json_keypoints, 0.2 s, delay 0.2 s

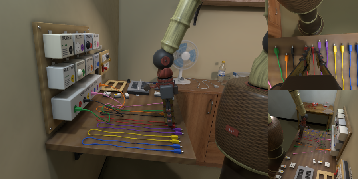R 424 -143 35, -20 5 -98, 48 87 -5, 18. Base. Camera 859 451 405, -38 -87 -31, -92 38 4
{"arm": {"points": [447.9, -148.5, 152.3, 415.1, -159.1, 35.8, 433.4, -126.1, 33.8]}, "base": [0.0, 0.0, 0.000]}

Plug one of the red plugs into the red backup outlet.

{"arm": {"points": [447.6, -148.8, 140.2, 414.9, -159.4, 23.7, 433.2, -126.5, 21.7]}, "base": [0.1, 0.0, 0.000]}
